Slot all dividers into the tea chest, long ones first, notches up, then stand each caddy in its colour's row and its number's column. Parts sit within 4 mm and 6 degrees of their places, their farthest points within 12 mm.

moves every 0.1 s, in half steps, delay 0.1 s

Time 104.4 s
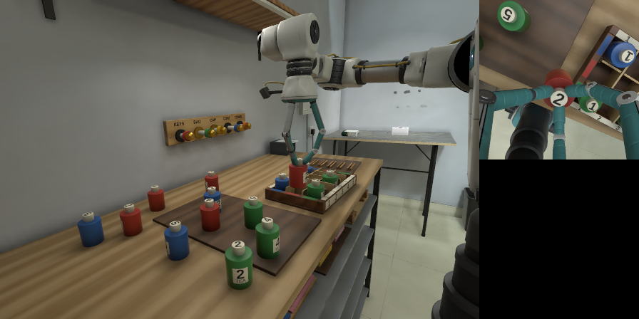C514 R539536396500600501566499575017t500486699i512507699m487508700e587478465

R562498633502500498500
R560500627
R550500608
R540500583t500509498i488494496m513492495
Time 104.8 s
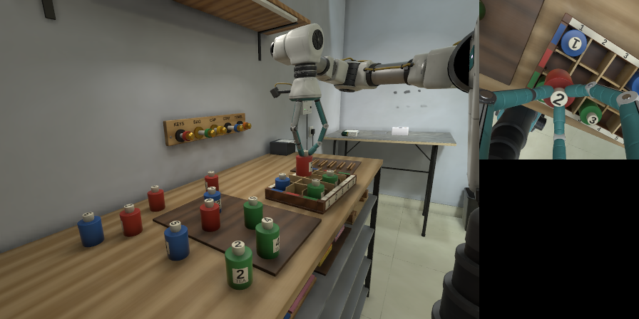C514 R548536417501600501566499575017t500486699i512507699m487508700e606480477

R524500550
hold
R504498506502500498500
Rt500511497i485492495m515490494
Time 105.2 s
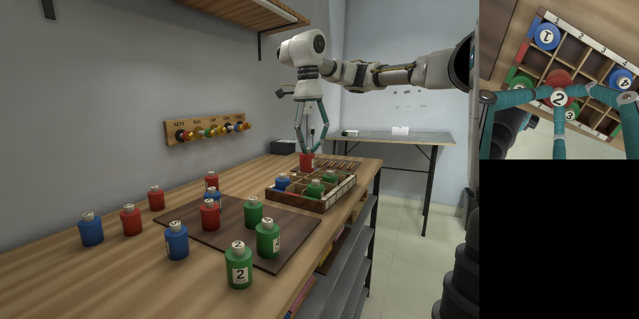C514 R552536426501600501566499575017t500485699i513508699m487508700e617481481

Rt500512496i484491494m517489493
Rt500513495i482490493m519488492
R500500496i482491493
R500518496500500504500
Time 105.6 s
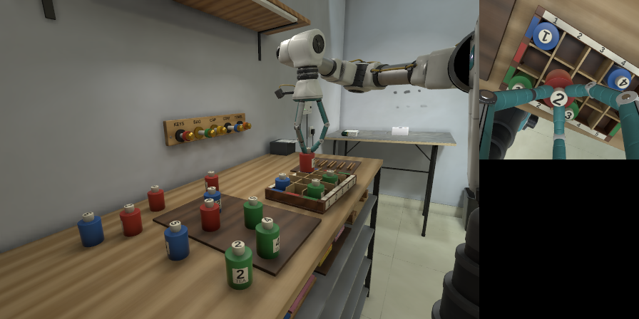C514 R552536426502600502566498575016t500485699i512507700m487508700e617481481

R502540496498500506500
R502564498
R502574498
R500578498e518536503
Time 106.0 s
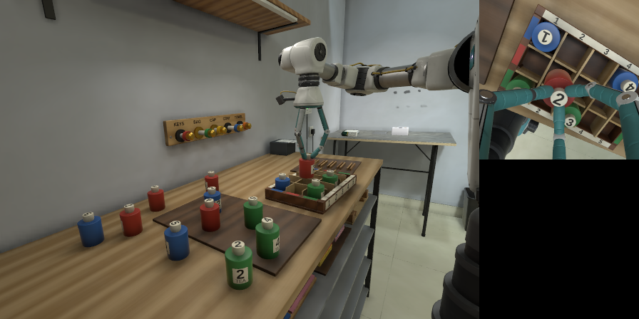C514 R553543426499600501566500575016t500486699i512507700m487508700e619484482

R500572496t500508498i488493496m513492495
R500558498i488493495
R502542496t500507498i490495496m510494496
R500522498t500503499i496499499m503498499
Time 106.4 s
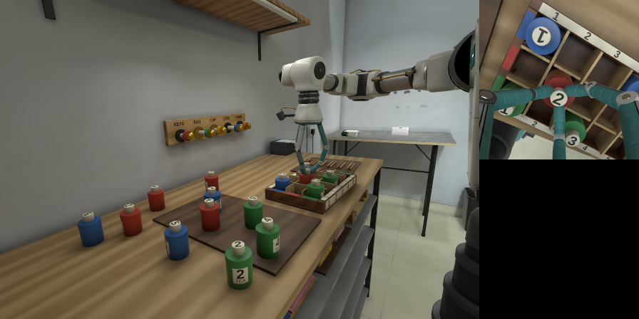C514 R553554426499600500566500575017t500485699i513507700m487508700e621489482

Rt500500499i500501500m499500500
R500498498t500499500i501501500m499500500
Rt500498500i502501500m499501500
Rt500498500i502501500m499501500
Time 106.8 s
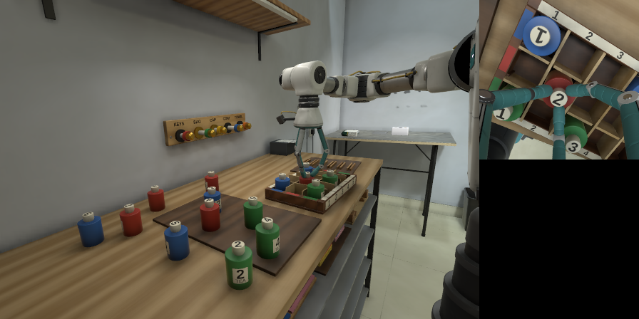C514 R553556426499600500566500575021t500483699i514509700m485508700e621490482

Rt500495500i505503500m495503500
R500498496t500494500i506503500
hold
R498494496
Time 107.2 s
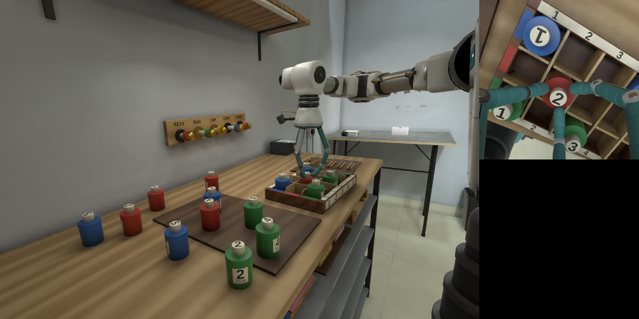C514 R553555426499600500566500575033t500477699i519512700m481511700e621490482

R495476492
R485456483
R463446459
R439450433
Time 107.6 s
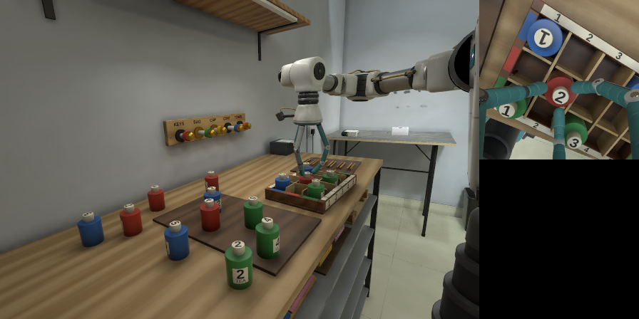C514 R551552425499600500566500575034t500476699i521512700m480512700e620489481

R415466411
R402482396
R396492389
R395498387500500500500
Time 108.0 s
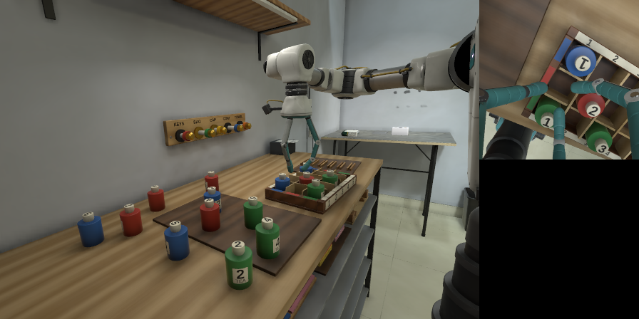C514 R539547412499600500566500575034t500476699i521512700m480512700e603486475

R395502387
R395502387
R395502387
R400502392
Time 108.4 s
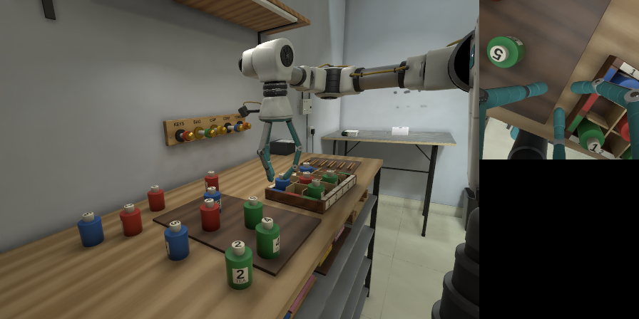C514 R522547395500600500566499575034t500476699i521512700m480512700e583486462

R415502407
R434502427498500500500
R459500455
R480498476
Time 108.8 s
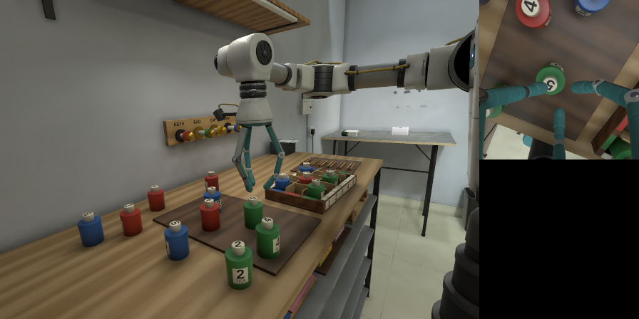C514 R509548381501600500566500575034t500476699i521512700m480512700e569485448

R493498489500500502500
hold
hold
hold
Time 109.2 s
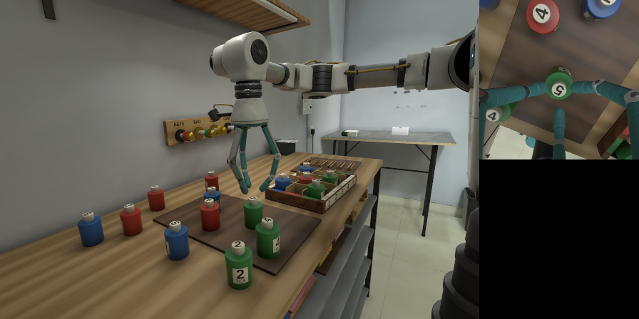C514 R507548379500600500566500575034t500476699i521512700m480512700e566485445

R502514498
R502530500t500502500i497498499m503498499
R502542500t500504500i495497499m505497499
R500542498t500504500i496497500m505497500
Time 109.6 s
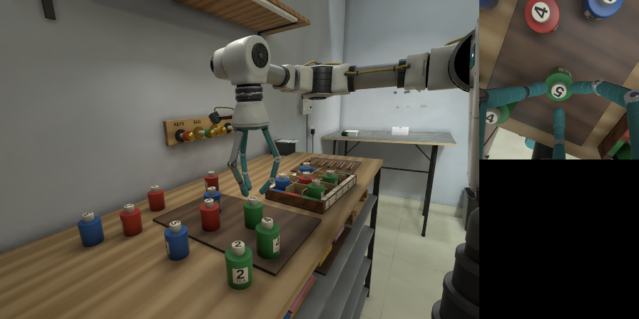C514 R507550379500600500566500575031t500478699i519511699m482511699e567486445

R500532498t500504500i497498500m504498500
R500520496t500504500i497498500m504498500
Rt500504500i496498500m504497500
Rt500504500i496498500m504497500
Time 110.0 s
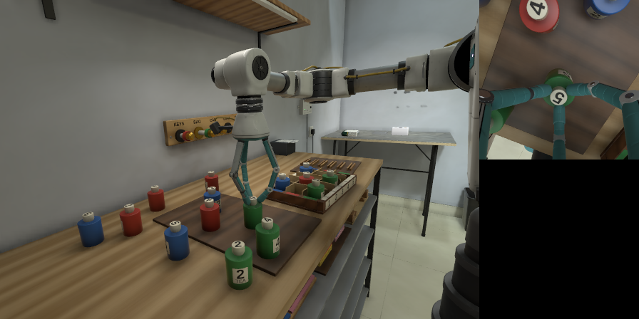C514 R507555379500600500566500575020t500483699i514508699m487508700e567489445

Rt500502499i498499499m503498499
R500498498t500506498i492495497m509495496
R500486498t500511496i485491494m516491493
R500472498t500513495i483490493m518490492
R500456498t500508498i488494496m511494496
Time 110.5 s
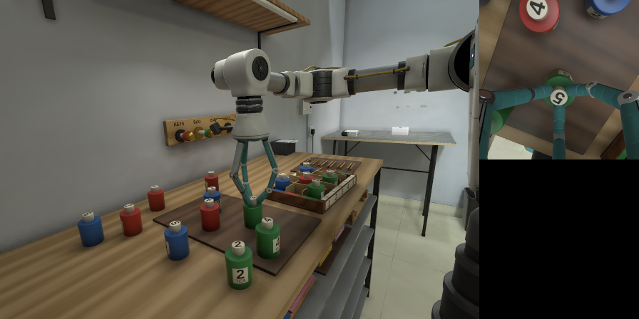C514 R507555379500600500566500575017t500484699i513507699m488507699e567489445

R500450496t500508498
R500460496i487493495m512493495
Rt500510496i486492494m514492494
R500490498t500512496i484491493m516491493
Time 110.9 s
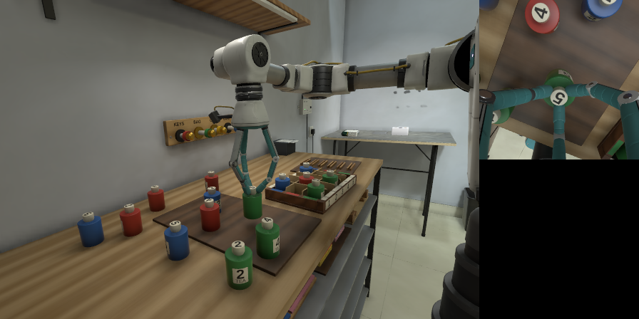C514 R507549379500600500566500575017t500484699i513508699m488507699e567486445

Ri483490493m517491493
hold
hold
R502474498
R506452500
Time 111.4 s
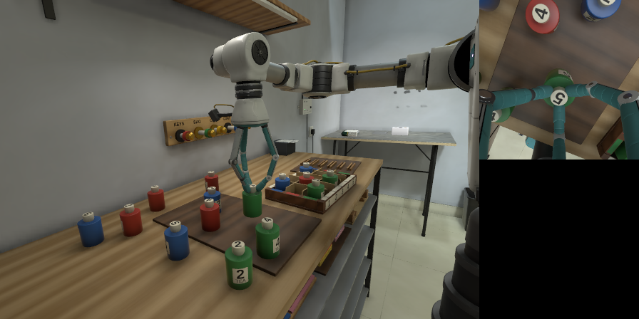C514 R507548379500600500566500575017t500485698i513507699m488507699e567485445

R523430514
R544426532
R572442556
R594460576e579466587
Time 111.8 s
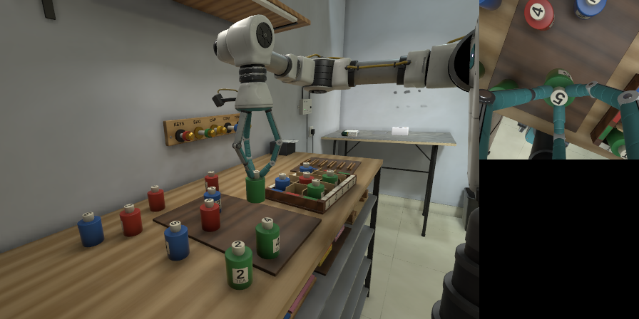C514 R511538382500600500566500575017t500485698i513507699m488507699e568481447

R609480589e599470598
R617490594502500498500e611474599
R619496594e617492594
R619498594e622502586
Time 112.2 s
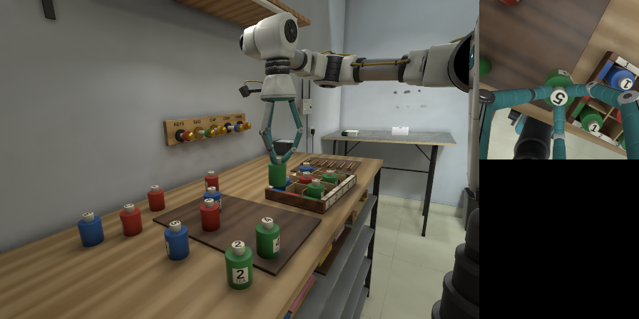C514 R527535396499600500566500575017t500485698i513507699m488507699e582476461

R617498592
R617500592t500509497i486492494m514493494
R617500594t500507498i488494496m512494496
R617498594
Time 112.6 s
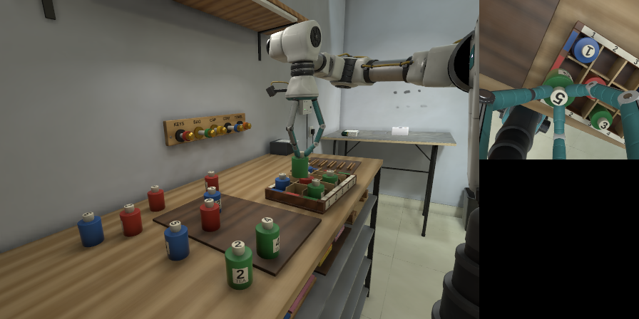C514 R546535411499600500566500575017t500485698i513507699m488507699e602476474

R617498594
R617498592
R619498592502500498500
R617498592e679508516
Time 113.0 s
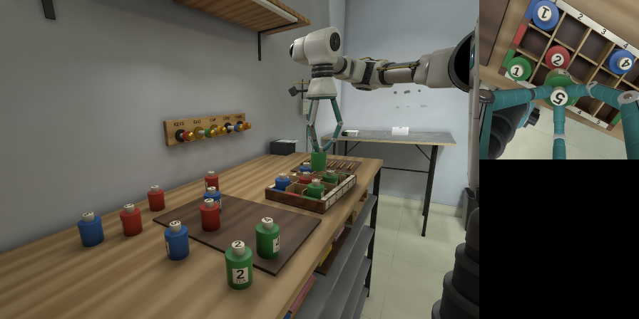C514 R564535426499600500566500575017t500485699i513508699m488507699e626479483

R615498591e680504502
R611498587
R594498574
R576498556
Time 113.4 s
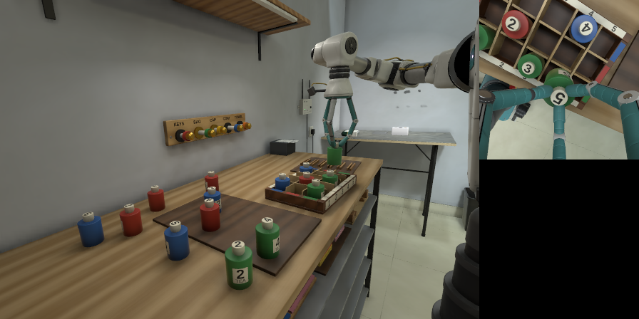C514 R582535441499600501566500575017t500485699i513508699m488507699e653480485

R545498534
R523498516
hold
hold
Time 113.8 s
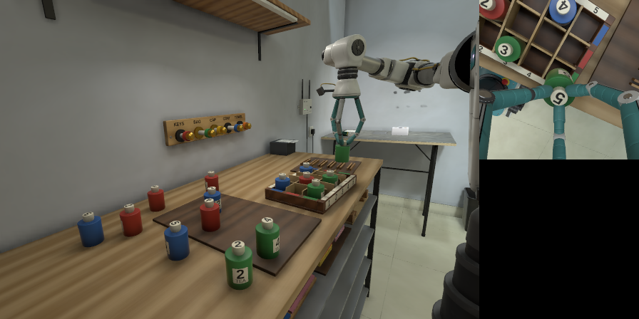C514 R590535447500600501566499575017t500485699i513508699m488507699e668481482

hold
R500518498
R498542498502500498500
R500566498
R498576498
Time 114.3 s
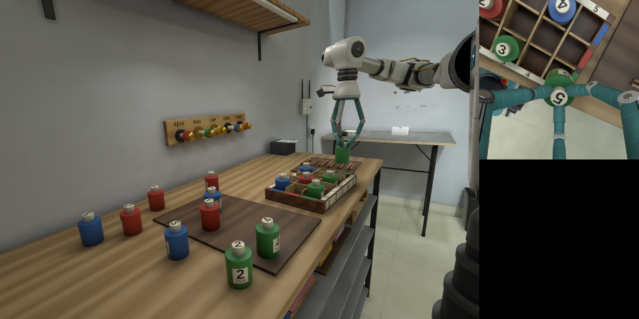C514 R590538447500600501566499575017t500485699i513508699m488507699e668482482

R500578496
R500574496
R502558496
R502542496500500502500t500505499i491494497m510496497
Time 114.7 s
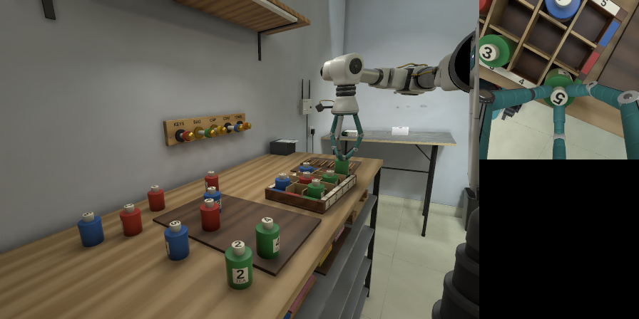C514 R590550447501600502566498575017t500485699i513508699m488507699e669486482

Rt500502500i497498499m503499499
Rt500499500i500501500m499500500
R498500498i501501500m499501500
Rt500498500i501501500m498501500
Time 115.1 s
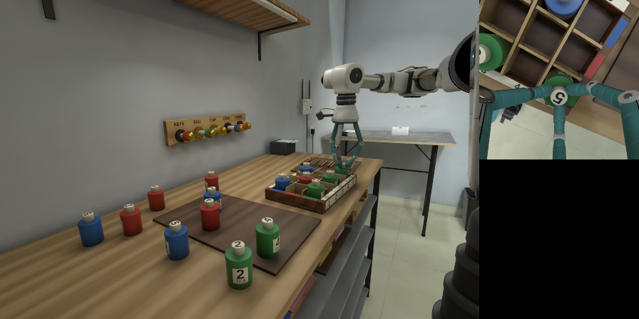C514 R590556447500600502566498575019t500483699i514508699m487508700e670488482

Rt500498500i502501500m498501500
Rt500495500i505502500m495503500
Ri504502500m495503500
Ri503502500m496502500
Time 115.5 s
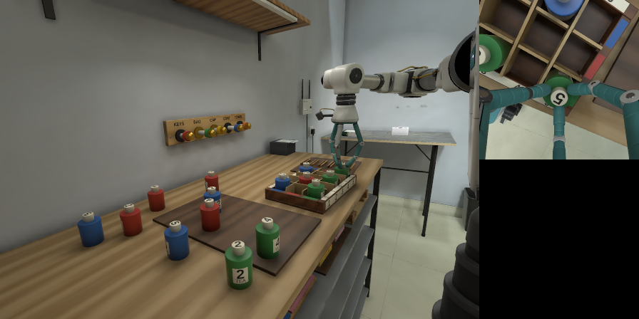C514 R590556447500600502566499575026t500480699i517510699m484509700e670488482

R500492496t500499501
R496472496
R486452495t500499500
R456438495e451478510
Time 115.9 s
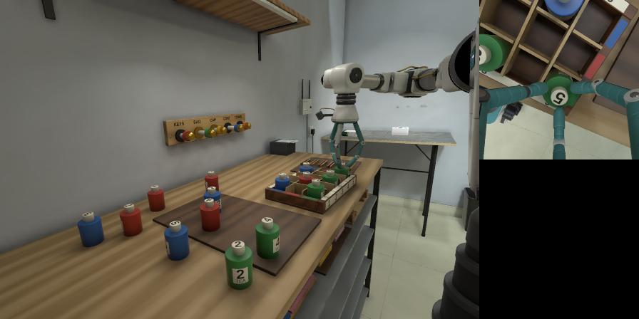C514 R590555447500600502566499575033t500477700i520512700m480511700e670488482

R420440494e412478517
R384458491e374482518
R360478489
R348492488
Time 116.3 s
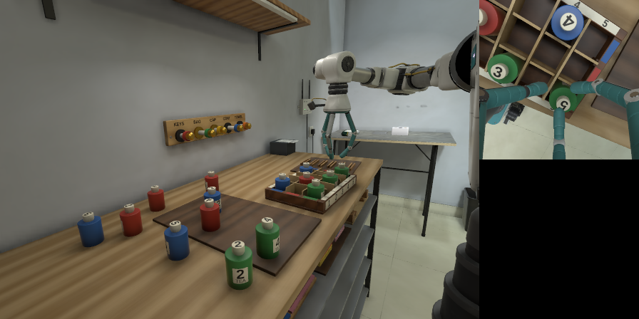C514 R580546447500600502566499575034t500477699i520512700m480512700e658485484

R342500488500500500500
R342502488
R342504488
R342506488
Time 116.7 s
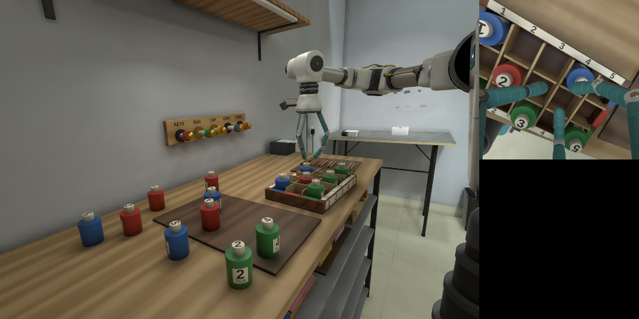C514 R556546445501600501566498575034t500477699i520512700m480512700e633485484

R342506490
R342504488
R342504490
R342504488
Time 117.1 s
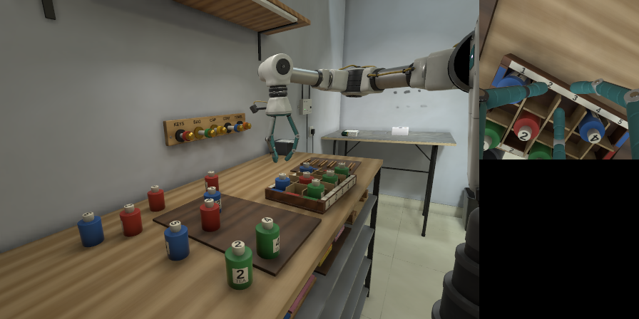C514 R531547444502600501566498575034t500477699i520512700m480512700e611485479

R342504488500500504500
R342504488
R344502490
R344502490
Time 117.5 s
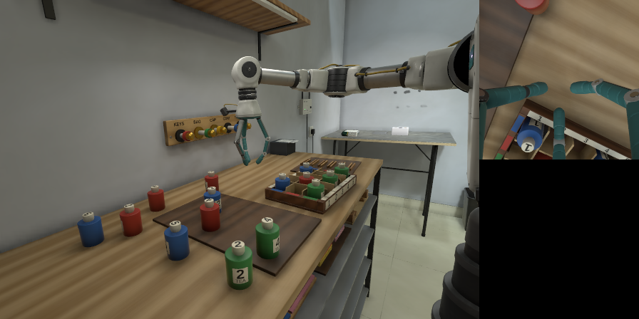C514 R506548443501600500566499575034t500477699i520512700m480512700e590484468

R350502490
R370504490
R398502492
R438500495
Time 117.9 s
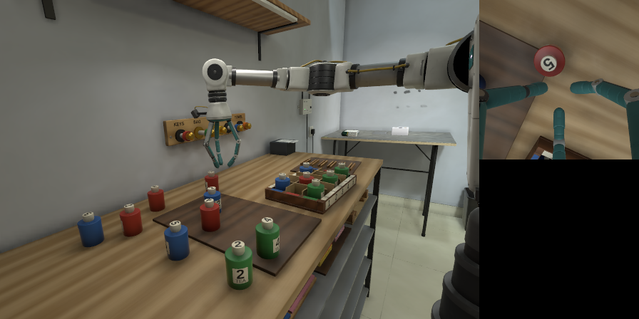C514 R483549441501600500566499575034t500477699i520512700m480511700e571483450

R470498498
hold
hold
hold
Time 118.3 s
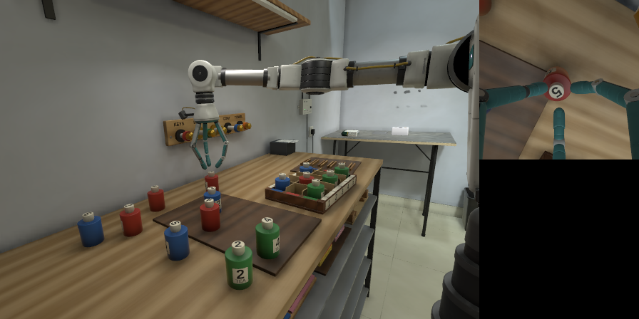C514 R475549441500600500566499575034t500477699i520512700m480511700e564482442

hold
R503508492
R503520488498500500500t500502500i498498500m503498500
R503532488t500504500i496497500m505497500
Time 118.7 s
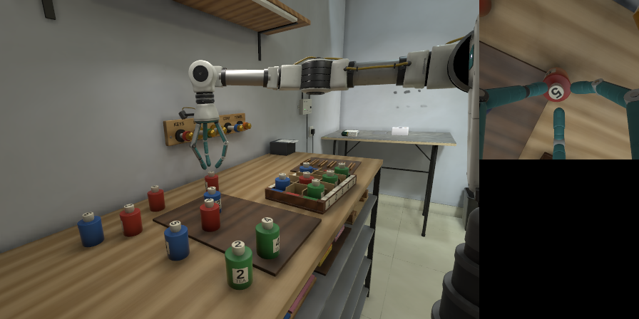C514 R475550441500600501566500575034t500477699i520512700m480511700e565482442

R503536492t500504500i496497500
R502530494500500500500t500504500i495498500m505497500
R502520496t500504500i495498500m505497500
Rt500504500i495498500m505497500
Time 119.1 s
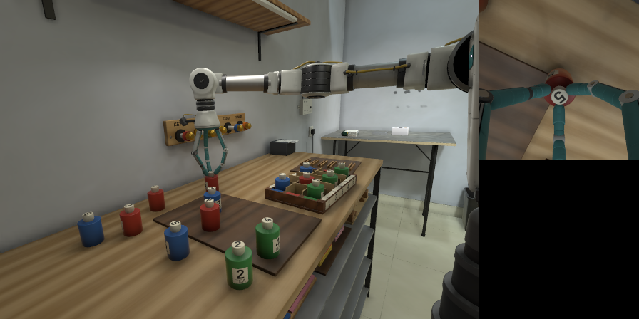C514 R475555440500600500566500575021t500482699i515508700m486508700e565485442

Rt500504501i500499500m500500499
Rt500503499i495496498m506497498
R500496498t500507497i488492495m513492495
R500486498t500512495i481489492m519489492
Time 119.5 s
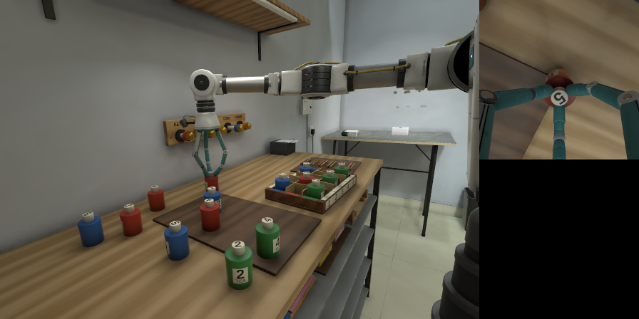C514 R475556440500600500566500575018t500484700i514508700m487508700e565485442

R500472496i481490492
R500456496m517490493
R502448496
R502458496m517491493
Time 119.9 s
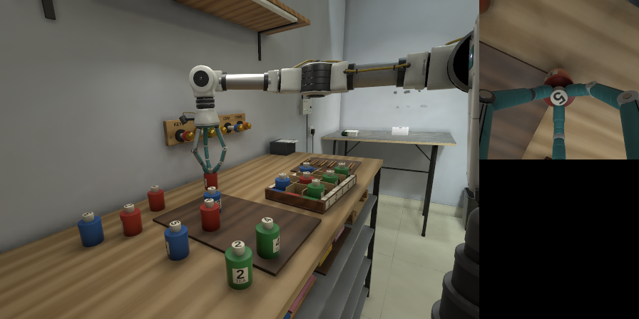C514 R475552440500600500566500575017t500485699i513507699m488506699e565484442

hold
hold
hold
hold
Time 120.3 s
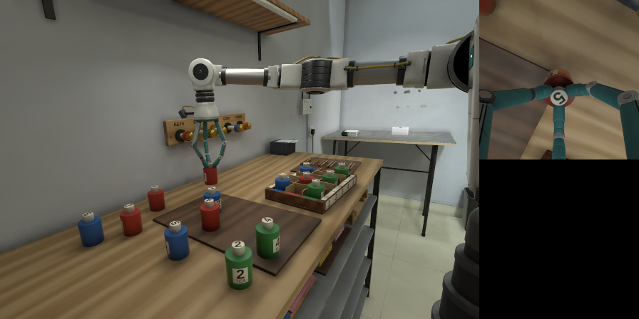C514 R475548440500600500566500575017t500485699i513507699m488506699e565481442

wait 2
R502474498
R508452499
R528430502
R558426505
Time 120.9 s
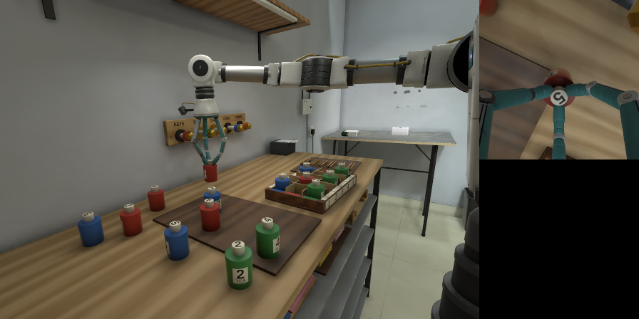C514 R475544440500600500566500575017t500485699i513507699m488506699e565480442

R593440513t500512496i481491493
R621460516
R641480519
R649492520
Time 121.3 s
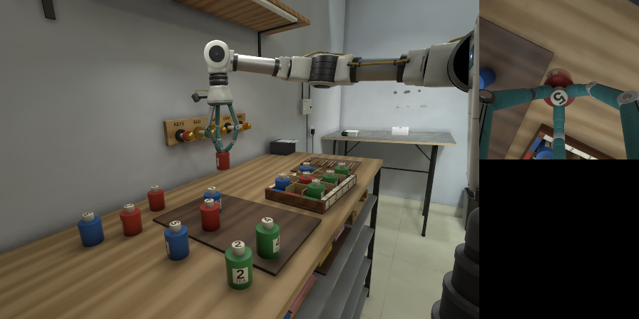C514 R489536442499600500566500575016t500485699i513508699m488507699e575476454

R651498520
R651500518
R651500518
R649498518
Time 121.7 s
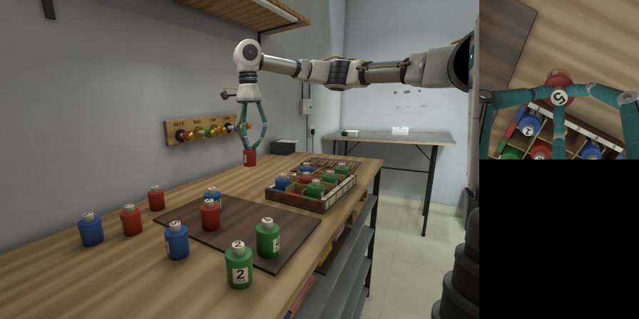C514 R512535446499600500566500575016t500485699i513508699m488507699e594478470

R649498520
R649500520
R649500520500500496500
R649500520
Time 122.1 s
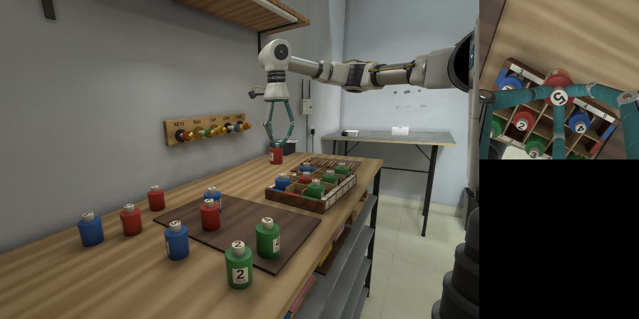C514 R535536450499600500566500575016t500485699i513508699m488507699e614481480

R649498518e644502525
R649498518
R647498520
R641498517
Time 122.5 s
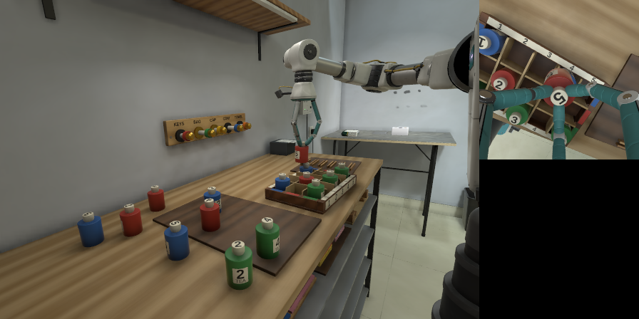C514 R559536453500600501566500575016t500485699i513508699m488507699e636481485

R621498516
R595498512
R558498505i481491493m518492494
R528498500
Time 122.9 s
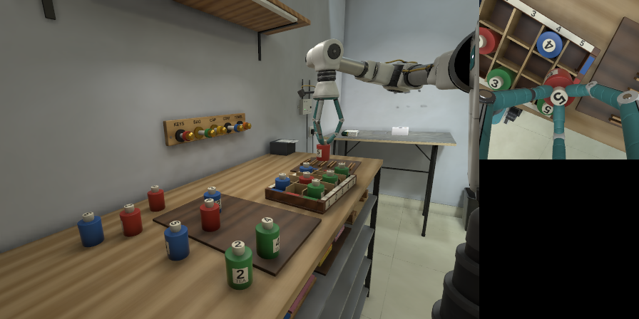C514 R577536456500600501566500575016t500485699i513508699m488507699e657482484

hold
hold
hold
R498518496502500496500
R498542494502500494500
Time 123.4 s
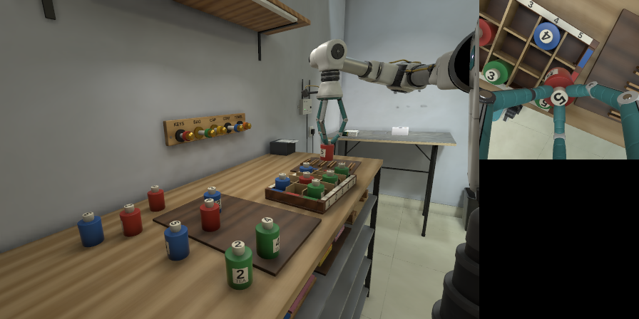C514 R580536456501600500566499575017t500485699i513508699m488507700e661482484

R498566494
R498576496
R500576498
R500572498
